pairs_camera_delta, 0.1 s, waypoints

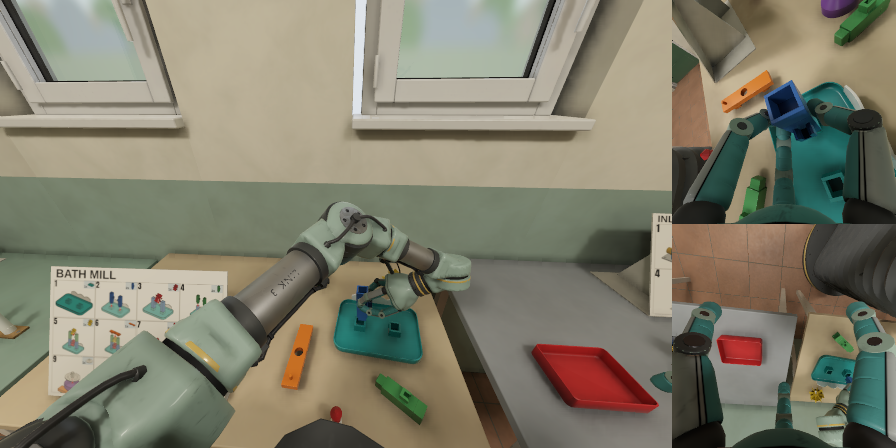R 406 233 201, 0 87 50, -88 -23 41, 142, tips 0 -82 147, 71 41 147, -71 41 147. L 74 217 604, -77 47 43, 18 -49 85, 17, tips 0 37 146, 6 -3 146, -5 -3 146. Base. Head 28 30. Camera 609, 0 -87 -50

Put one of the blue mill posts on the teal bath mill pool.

R: position x=-1 y=+0 z=+0 rotation rx=+0.0 ry=+0.0 rz=-0.1 | L: position x=+0 y=+2 z=+1 rotation rx=-0.2 ry=+0.2 rz=+0.0 grip=+6 thumb thumb_x=+0 thumb_y=-21 thumb_z=-7 index index_x=-23 index_y=+13 index_z=-19 middle middle_x=+24 middle_y=+14 middle_z=-20 | base forward=+0 left=+0 turn_left=+0.0 | head pan=-0.9 tilt=+0.0
